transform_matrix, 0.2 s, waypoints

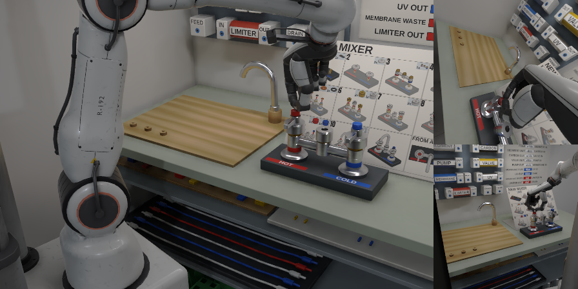R 573 -52 156, -1 0 -100, 58 82 0, 0, tips 24 54 154, 27 75 157, 9 62 105, -14 57 93, -30 55 85. Base. Camera -274 -738 587, 59 68 -43, 74 -67 -4
matrix: -0.816 0.578 -0.006 0.573 0.578 0.816 0.003 -0.052 0.006 -0.001 -1.000 0.156; gripper: 0.000; thumb: 0.024 0.054 0.154; index: 0.027 0.075 0.157; middle: 0.009 0.062 0.105; ring: -0.014 0.057 0.093; little: -0.030 0.055 0.085
base: 0.000 0.000 0.000

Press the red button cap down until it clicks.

matrix: -0.816 0.578 -0.006 0.573 0.578 0.816 0.003 -0.052 0.006 -0.001 -1.000 0.150; thumb: 0.024 0.058 0.154; index: 0.027 0.074 0.157; middle: 0.009 0.062 0.106
